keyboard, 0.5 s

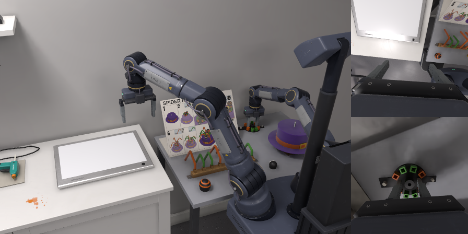R 464 1027 1703, 0 100 0, 99 0 14, 40. L -145 645 1138, 0 100 0, 93 0 38, 110. Base. Camera 1048, 0 50 87, 100 0 0

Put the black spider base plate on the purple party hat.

R> f1 x40
